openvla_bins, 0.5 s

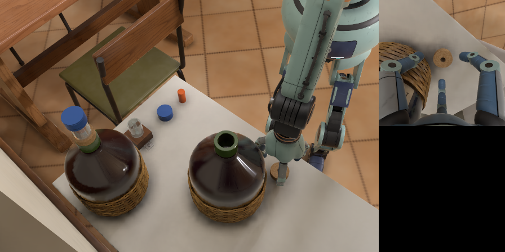R 235 97 991, 10 54 84, 78 48 -40, 79, tips 0 -48 147, 41 24 147, -41 24 147. Base. Camera 980, -9 -54 -84

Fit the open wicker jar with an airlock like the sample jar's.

131 136 137 129 127 129 123 128 133 128 125 126 128 131 126 128 128 128 128
